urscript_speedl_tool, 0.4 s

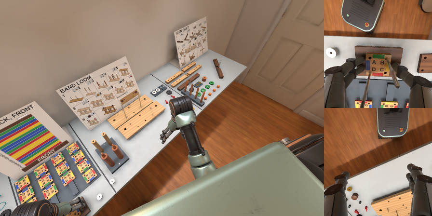R 70 652 324, 0 100 0, -92 0 -38, 126, tips 0 -75 146, 12 74 147, -12 74 147. L -387 760 1, 0 100 1, -72 1 -69, 63, tips 0 41 146, 12 -39 146, -12 -39 147. Base. Camera 787, 0 80 60, 100 0 0

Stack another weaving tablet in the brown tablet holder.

speedl(in_tool([0.000, 0.000, 0.000, 0.00, 0.00, 0.00]), a=5) # right
rq_move(0) # right
set_thumb([0.000, 0.000, 0.000]) # right
set_index([0.000, 0.000, 0.000]) # right
set_middle([0.000, 0.000, 0.000]) # right
speedl(in_tool([-0.128, 0.005, -0.048, 0.00, 0.00, 0.00]), a=5) # left
rq_move(126) # left
set_thumb([0.000, 0.000, 0.000]) # left
set_index([0.000, 0.000, 0.000]) # left
set_middle([0.000, 0.000, 0.000]) # left
set_base([0.000, 0.000, 0.000])
